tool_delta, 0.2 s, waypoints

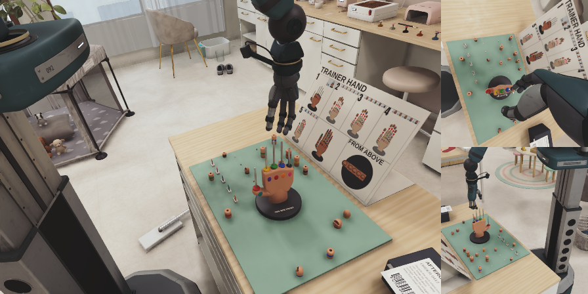R 87 397 615, -35 80 -48, 49 59 64, 53, tips 19 26 124, 21 93 125, 4 94 125. Base. Camera 685, -7 58 81, 99 12 0

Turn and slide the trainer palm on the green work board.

R499512513500500500500t500500500i500500500m500500500 B500500500
